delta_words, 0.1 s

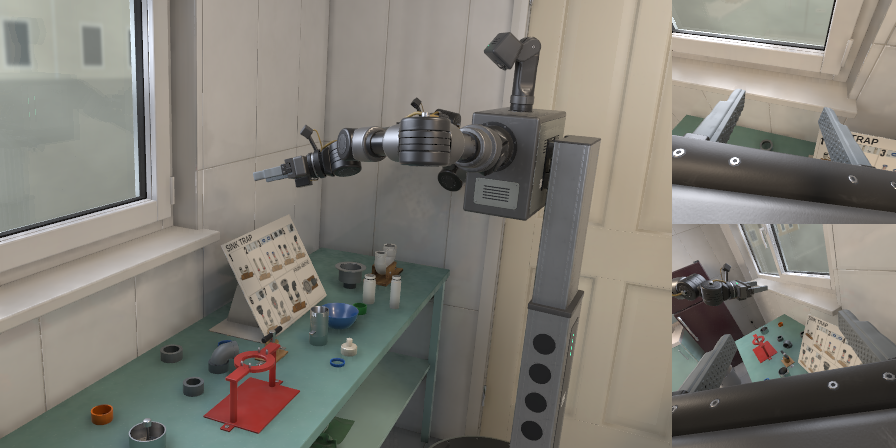R 189 219 2012, -77 7 -64, -63 9 77, 110. L -162 293 1550, -94 29 16, 22 21 95, 80. Camera 779, 1 25 97, 100 -5 0

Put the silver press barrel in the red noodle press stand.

R right 0 L left 1 down 59 away 18 tipaway 1 ccw 3 tipright 4
